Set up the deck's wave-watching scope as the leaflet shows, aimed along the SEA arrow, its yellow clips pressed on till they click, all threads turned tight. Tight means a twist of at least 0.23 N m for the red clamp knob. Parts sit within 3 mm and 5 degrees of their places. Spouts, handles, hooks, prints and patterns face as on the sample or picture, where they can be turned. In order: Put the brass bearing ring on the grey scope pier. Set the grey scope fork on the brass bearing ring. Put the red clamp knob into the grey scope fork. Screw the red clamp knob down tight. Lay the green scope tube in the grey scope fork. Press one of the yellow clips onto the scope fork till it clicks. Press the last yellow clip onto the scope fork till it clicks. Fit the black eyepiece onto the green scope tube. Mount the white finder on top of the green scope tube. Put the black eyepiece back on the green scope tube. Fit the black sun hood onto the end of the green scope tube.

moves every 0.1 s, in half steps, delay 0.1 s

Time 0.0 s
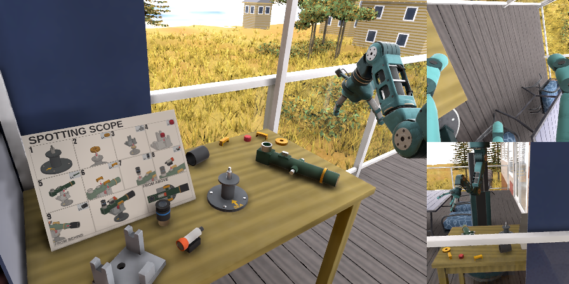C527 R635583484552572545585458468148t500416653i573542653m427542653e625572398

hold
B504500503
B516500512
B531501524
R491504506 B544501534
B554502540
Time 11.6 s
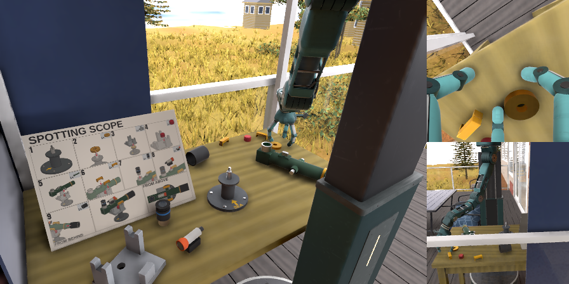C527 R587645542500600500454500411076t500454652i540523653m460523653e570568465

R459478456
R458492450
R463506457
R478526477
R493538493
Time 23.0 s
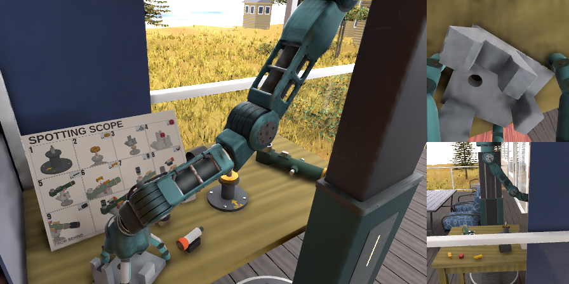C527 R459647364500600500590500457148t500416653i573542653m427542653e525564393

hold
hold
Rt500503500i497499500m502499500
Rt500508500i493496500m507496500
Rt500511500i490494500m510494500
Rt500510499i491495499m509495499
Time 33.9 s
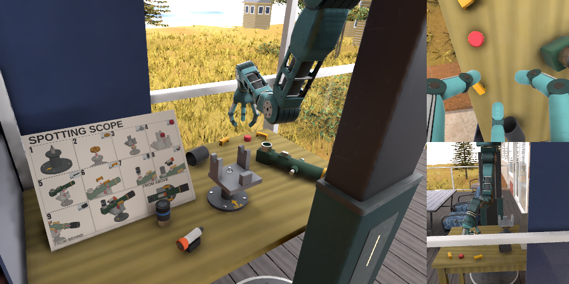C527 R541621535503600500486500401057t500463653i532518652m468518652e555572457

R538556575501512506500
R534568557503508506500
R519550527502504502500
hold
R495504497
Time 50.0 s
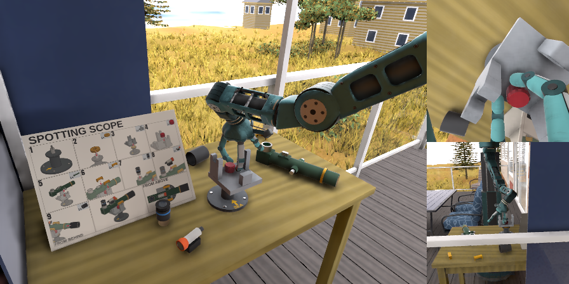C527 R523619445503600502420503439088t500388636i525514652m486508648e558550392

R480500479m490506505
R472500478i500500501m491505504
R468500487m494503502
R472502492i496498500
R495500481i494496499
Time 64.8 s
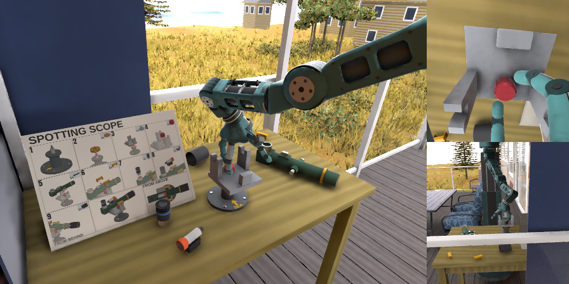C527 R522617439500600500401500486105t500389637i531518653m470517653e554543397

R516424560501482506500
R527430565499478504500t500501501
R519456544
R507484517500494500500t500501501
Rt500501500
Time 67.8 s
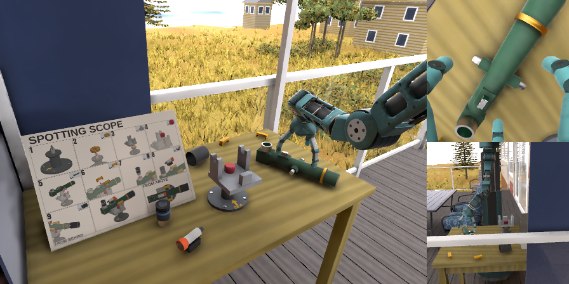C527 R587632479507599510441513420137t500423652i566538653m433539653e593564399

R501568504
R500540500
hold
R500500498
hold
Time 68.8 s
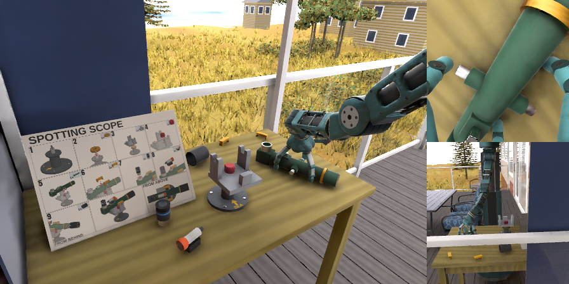C527 R587644480508599510441513420124t500432654i562536653m438536653e591560403

Rt500528500i494496499m506496499
Rt500532499i492495499m508496499
Ri490494499m510494499
Rt500533498i486492500m513492500
Rt500535497i483490500m517490500
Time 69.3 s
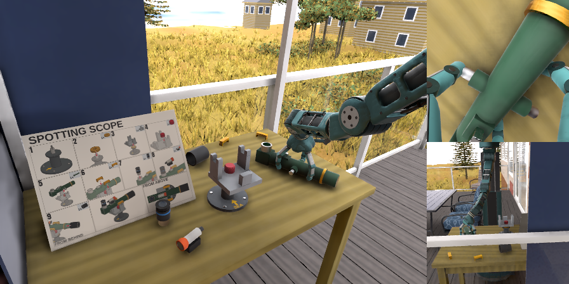C527 R588643480508599511441514421114t500439656i558534652m442534652e591560403

Ri479488500m521488500
Ri479488500
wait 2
R498482498
R498462498
R498446502
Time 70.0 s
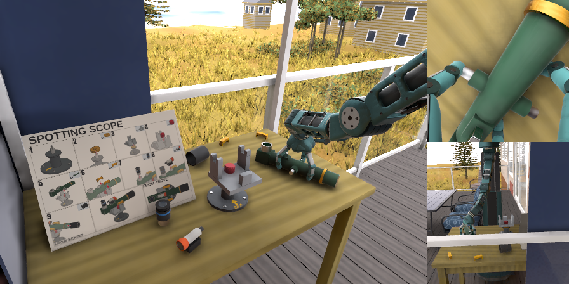C527 R588642479508599510441513421113t500439656i558533652m443533652e592562400

R499442504
R500452500
hold
hold
hold
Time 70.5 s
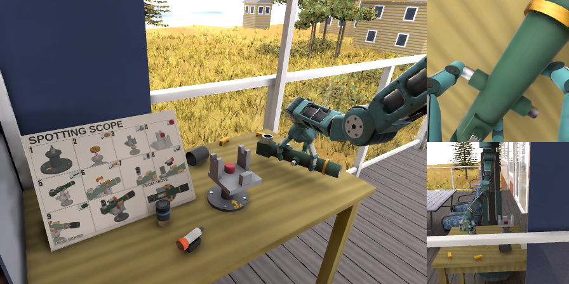C527 R587634479509599510441513420113t500439656i558533652m443533652e593564398

R496476499498514502500
R495460495497530505500
R491458495497536507500
R492468491495538507500
R491474491497540507500
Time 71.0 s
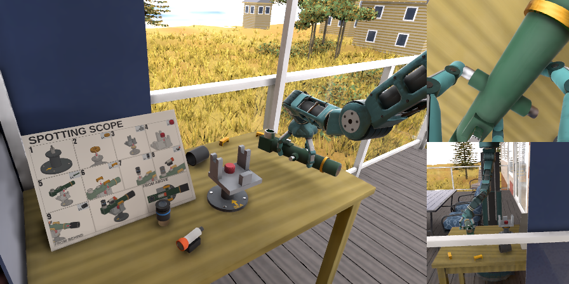C527 R586628479507600505426509434113t500439656i557533652m443533652e590560403

R491476493499540506500
R491476493499538506500
R491474495501538506500
R491476495503538504500
R491476493503538504500
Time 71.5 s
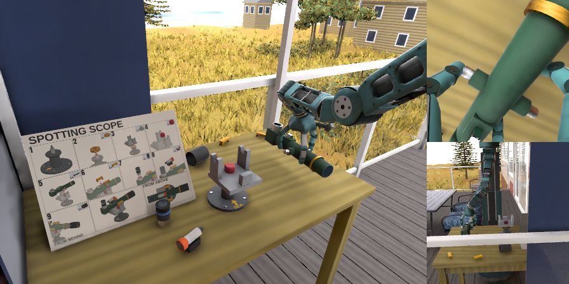C527 R584624477504600502407504465113t500439656i557533652m443533652e587554409

R491476493503540506500
R491478495505540505500
R491480495505538503500
R489480498505538503500
R489480498507538505500
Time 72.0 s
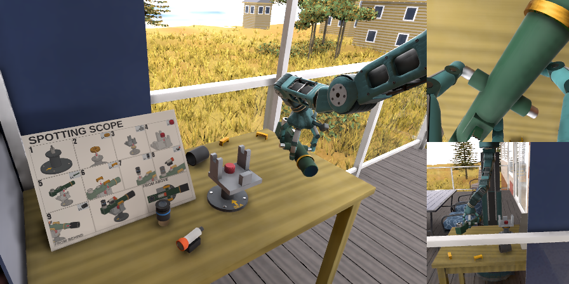C527 R581620476502600504400502500113t500438656i557533652m443533652e585548414

R489480498507538505500
R489482496507538505500
R488482498507538505500
R488486498507538507500
R484484501507538507500
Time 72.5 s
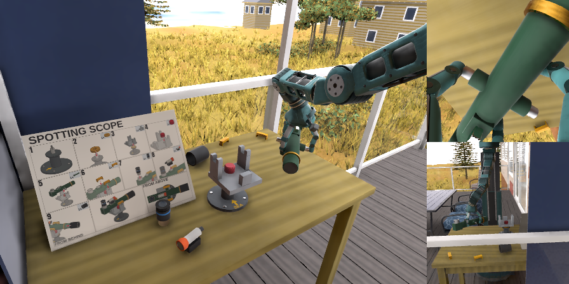C527 R578618476500600509407497535113t500438656i557533652m443533652e584544416

R482484499507538507500
R480486499506538509500
R478486500506538509500
R476484502506538509500
R474484500506536511500
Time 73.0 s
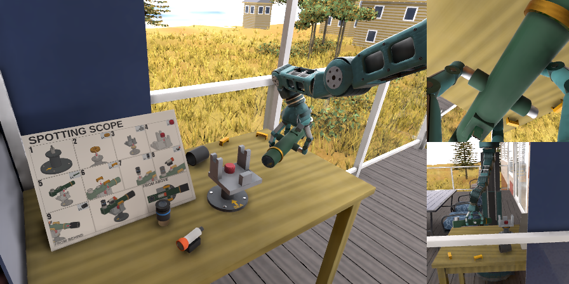C527 R573616476497599515425488565113t500438656i557533652m443533652e583540419

R472482500504536512500
R470480501502536512500
R468478501502538512500
R465476499502538512500
R464474500500538510500
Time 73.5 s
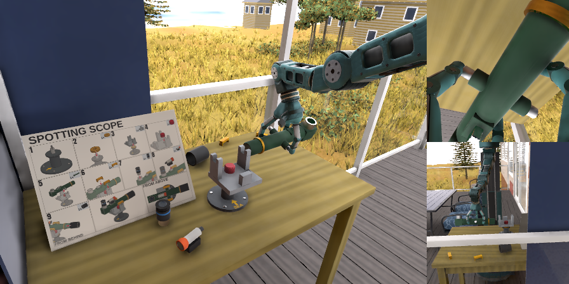C527 R564613477492598519454480586113t500438656i557533652m443533652e583538420

R461472498498536511500
R459470496498536511500
R459468494497536509500
R457464495495538509500
R458464491493538507500
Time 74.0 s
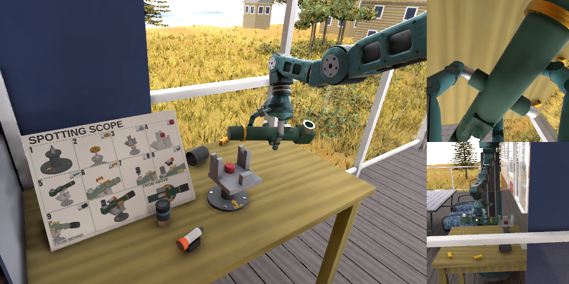C527 R553607477490598519488479597112t500438656i557533652m443533652e581535422

R457464487491536506500
R455462483489536506500
R454460481489536506500
R453462475488536502500
R455462471486536500500
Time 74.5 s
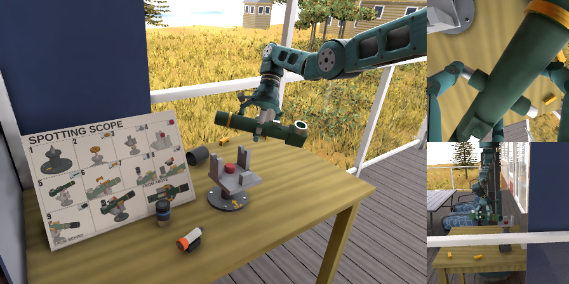C527 R541599473489599513523489597112t500438656i557533652m444533652e577533421

R454462467486536500500
R456466463484536501500
R458472454484536501500
R458474452484536499500
R460480442484536499500
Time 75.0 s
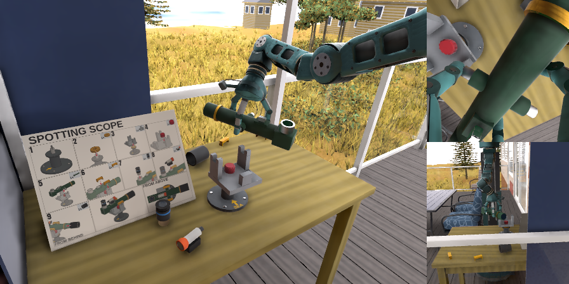C527 R529593463491600503554503584112t500438656i557533652m444533652e573537417

R463486435484536501500
R468498424484536503500
R473508421486534504500
R482532426489530506500
R492548438493526505500
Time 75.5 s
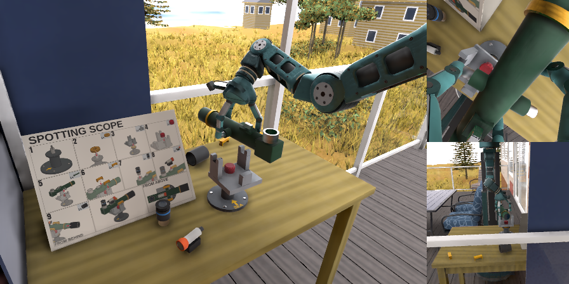C527 R519594444488599492578514562112t500438656i557533652m444533652e575554403

R498534464
R500508488498504502500
R500492502
hold
R502490500500500498500
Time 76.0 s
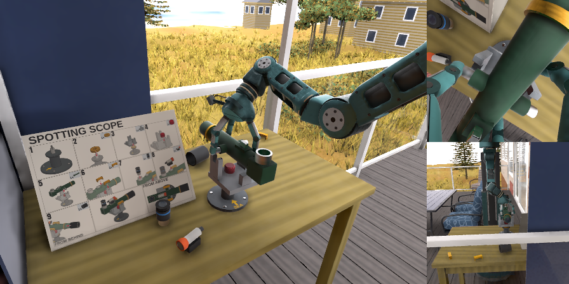C527 R518602438485598491582518554112t500438656i557533652m444533652e578559398

hold
R502494498497500496500
R502502500497500494500
R502506500497500494500
R502506500
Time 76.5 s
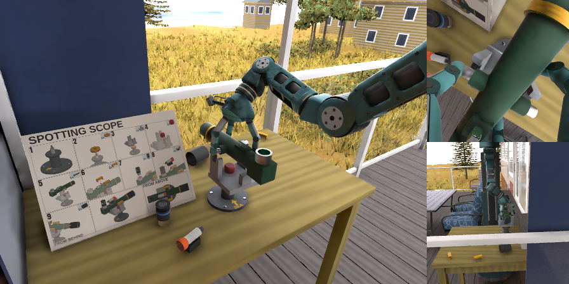C527 R518603438488599490583516553112t500438656i557533652m444533652e576558399

R502508500
R504510499
R504510497
R502508498
R502504500
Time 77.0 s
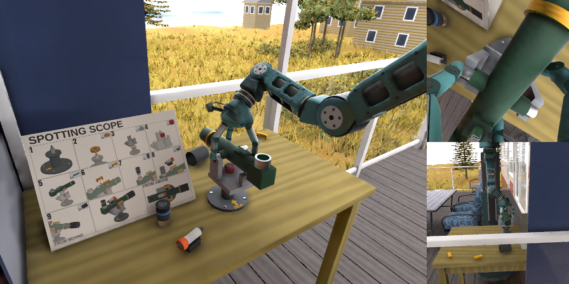C527 R518607438488599489583516553112t500438656i557533652m444533652e577558399

R502498500
hold
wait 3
R504492497
hold
R502492498500500498500
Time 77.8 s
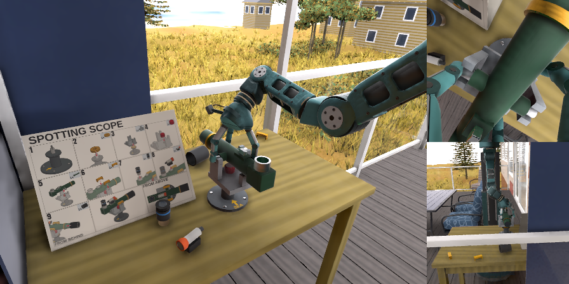C527 R518608438488599489583516554112t500438656i557533652m444533652e577558399

hold
hold
R502492500t500495501i504502502m495503502
Rt500498502i502501502m497502502
Rt500501503i501500503
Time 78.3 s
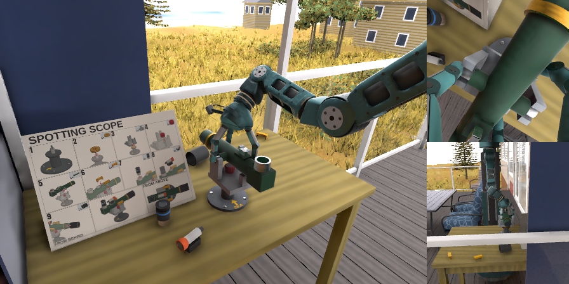C527 R518608438488599489583516554114t500437657i558533652m443533653e577558399

Rt500500502i502501502m496503501
Rt500496500i504502501m494503500
Rt500489498i508505499m493504500
R500508498500500500500t500485496i511506497m491505498
Rt500482494i510506497m492505498
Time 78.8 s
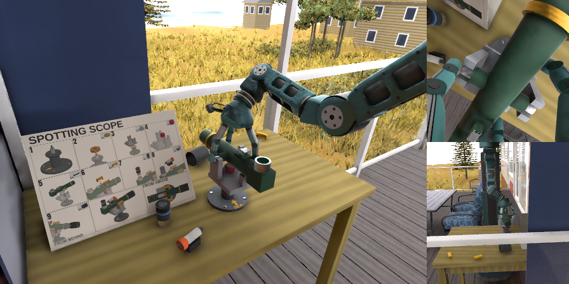C527 R519607438489599489583515553129t500430658i564537655m435538654e576558399

Rt500489495i506503498
Rt500496498i502501500
Rt500501499
hold
hold
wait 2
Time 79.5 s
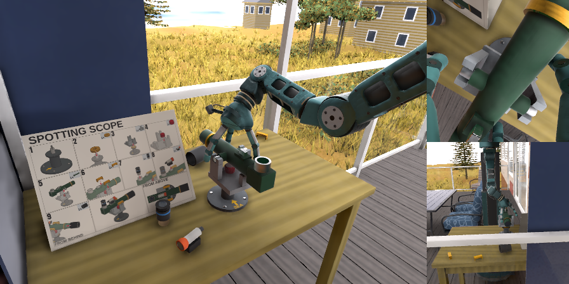C527 R519608438488599490583515553148t500416652i573542653m427542652e577558399

R500500502
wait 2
R500500500
hold
R500480502502498502500t500506500i496497500m505497500
R501444506502496502500t500512500i491495500m510494500
R503428522507490503500t500512500i491495500m510494500
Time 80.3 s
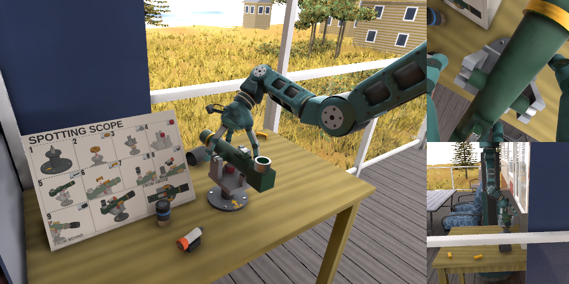C527 R519605438488599490583515554145t500419652i570540653m430540653e576557399

R507440545513480508500t500509500i491495499m510494500
R510460561520472509500t500506500i491495499m510494500
R513472567522468509500t500505500i491495500m510494500
R514480565522468509500t500505500i490494500m510494500
R516486562522468509500t500506500i489494500m510494500
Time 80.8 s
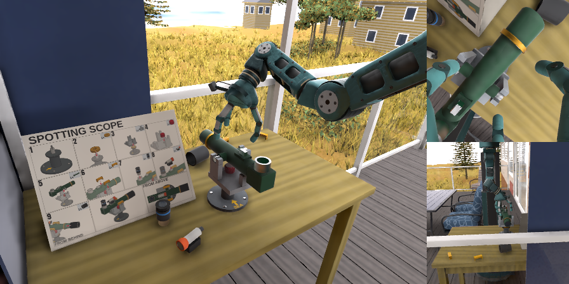C527 R521593452482598502567511573112t500433653i555532652m447531653e576549409

R515492556522468509500t500508500i490494500m510494500
R519496554521468507500t500508500i490494500m510494500
R520500549521468505500t500509500i490494500m510494500
R521502545521466503500t500508500i490494500m510494500
R522508539521466503500t500509500i490494500m511494500
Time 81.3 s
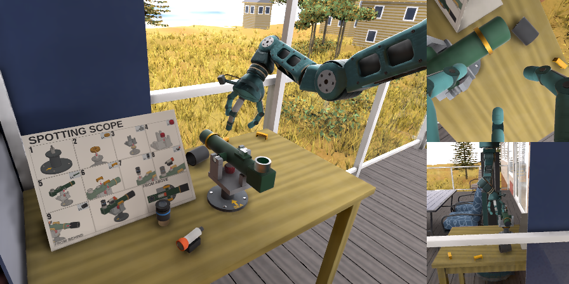C527 R526591467473595514543499590080t500445653i540523652m461522653e577541416

R526512536520466501500t500510500i490494500m509495500
R527516532520466499500t500512500i496497500m505497500
R528518526520466497500t500512500i495497500m503498500
R530520522518466497500t500512500
R531522519517466495500t500503499i493496498m507496498
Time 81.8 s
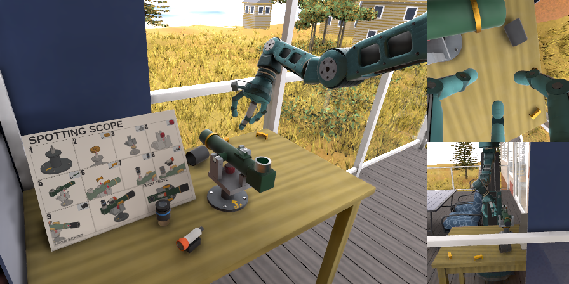C527 R533595476468592522512482597054t500462653i529517653m471517653e579537420

R531524515517464495500t500502500i499499500m501500500
R532524513517464493500t500502500
R532524511515464492500
R534522511513464492500
R534520509513464492500
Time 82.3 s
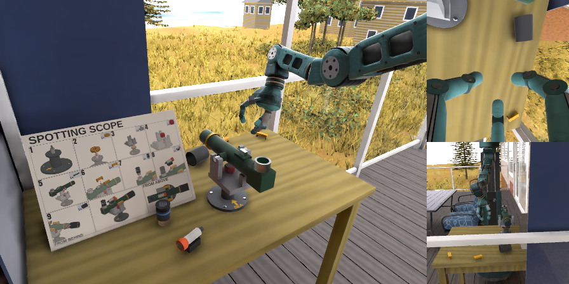C527 R541602479465591524479468592047t500467652i527516652m473516652e582536421

R534520509513464492500
R535520506511464492500
R537518506511464492500
R537516504511464492500
R535516504509462492500
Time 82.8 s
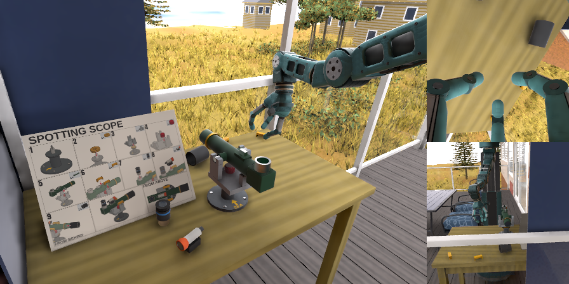C527 R551607481464591521448461576047t500468652i527516652m473516653e584539420

R537514504509462492500
R537512504509462491500
R539510504509462491500
R539508504507464493500
R541508504507464493500
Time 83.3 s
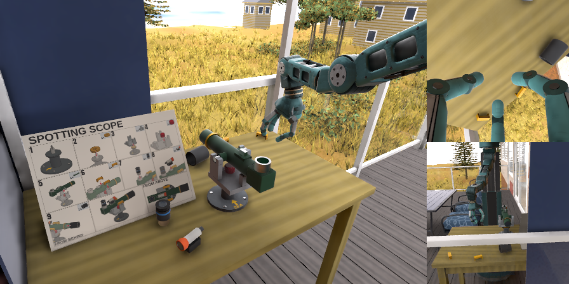C527 R561610482464592516422461550047t500468652i527516652m473516653e588542419

R541508504507462491500
R541506504507462491500
R541506504505462491500
R543508501505462491500
R545506503504462489500
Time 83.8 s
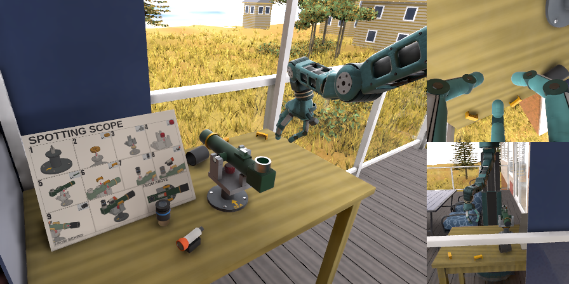C527 R572612483467594508408466518047t500468652i527516652m473516653e592546417

R545508501506462489500
R543506501506464489500
R543508501504464489500
R543508503504464489500
R541510504506462489500
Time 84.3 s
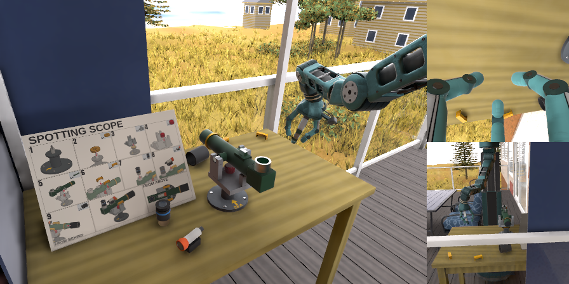C527 R584614483474597502405475484047t500468652i527516652m473516653e596551414

R541510502506462489500
R541510502506464489500
R541510502506464487500
R539510504504464487500
R537510504504464487500
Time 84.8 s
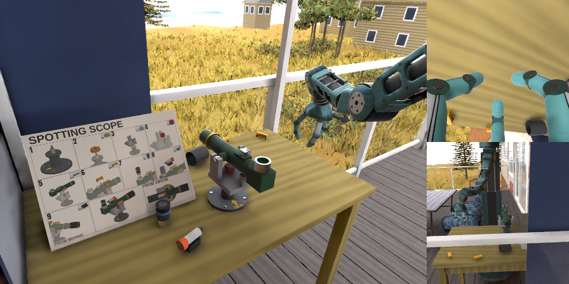C527 R596617484485599499414487451047t500468652i527516652m473516653e600556410

R539512502506464487500
R538512500506462487500
R539510502504462487500
R539508502502464489500
R531506501503472491500
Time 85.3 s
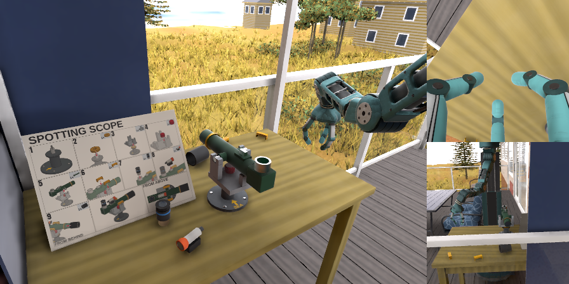C527 R606620484497600500435498424047t500468652i527516652m473516653e603561405

R516502501
R504502499502496498500
hold
R498500498
B503500500
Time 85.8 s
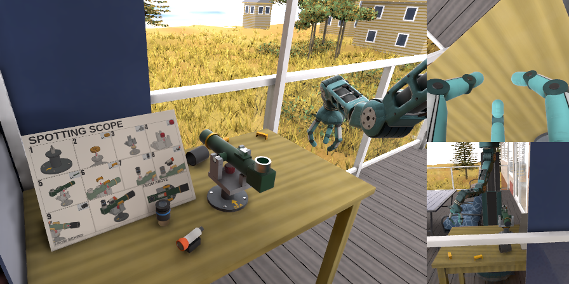C527 R610620484500600501443501418047t500468652i527516652m473516653e604562404

B510500500
B521500500
R497502505498500500500 B533500500
B543500500
B552500500
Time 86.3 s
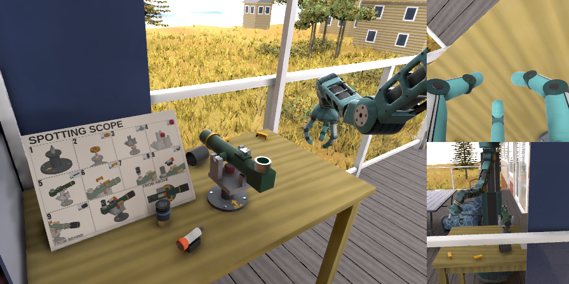C527 R604620492499600501442500418047t500468652i527516652m473516653e597562415

B559500500
B564500500
B566500500
B567500500
B567500500
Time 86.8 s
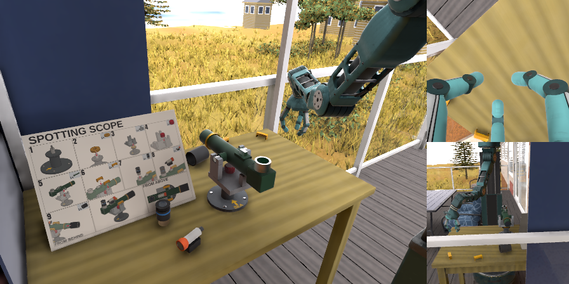C527 R586620521500600500442500418047t500468652i527516652m473516653e579562443

B564500500
B558500500
B551500500
B543500500
B533500500
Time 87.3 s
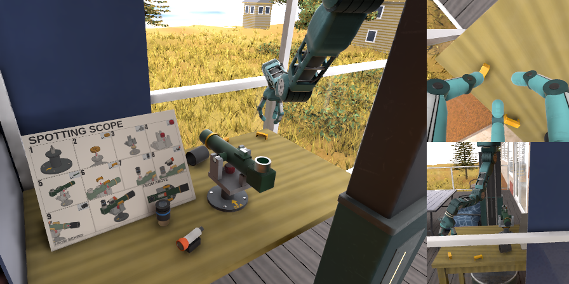C527 R570620548500600500442500418047t500468652i527516652m473516653e564562469

B523500500
B511500500
hold
hold
hold
